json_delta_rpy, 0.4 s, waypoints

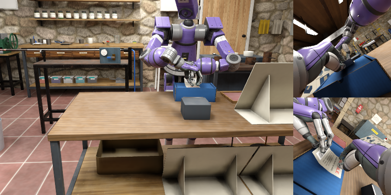R 580 -57 99, 0 26 -97, 0 97 26, 11, tips 16 34 124, 21 61 125, 4 61 125, -13 61 122. L 501 -63 110, 78 -9 -61, -61 6 -79, 0, tips 15 -40 124, 23 -51 125, 5 -51 124, -10 -43 56. Base. Camera 1886 -407 416, -96 6 -29, 6 100 1

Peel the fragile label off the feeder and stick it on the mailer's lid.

{"right": {"position": {"x": -16.4, "y": 2.9, "z": 3.4}, "rotation": {"roll": 0.0, "pitch": 0.1, "yaw": 0.0}, "grip": 0.13, "thumb": {"thumb_x": -0.6, "thumb_y": -1.8, "thumb_z": 0.8}, "middle": {"middle_x": -0.4, "middle_y": -0.7, "middle_z": -0.1}}, "left": {"position": {"x": 0.6, "y": -0.5, "z": 0.2}, "rotation": {"roll": 0.0, "pitch": 0.1, "yaw": 0.0}, "thumb": {"thumb_x": -0.6, "thumb_y": -9.4, "thumb_z": -3.2}, "index": {"index_x": -1.4, "index_y": 4.7, "index_z": -2.0}, "middle": {"middle_x": 0.0, "middle_y": 6.7, "middle_z": -3.8}, "ring": {"ring_x": 0.0, "ring_y": 1.2, "ring_z": 1.0}}, "base": {"forward": 0.0, "left": -0.1, "turn_left": 0.0}}
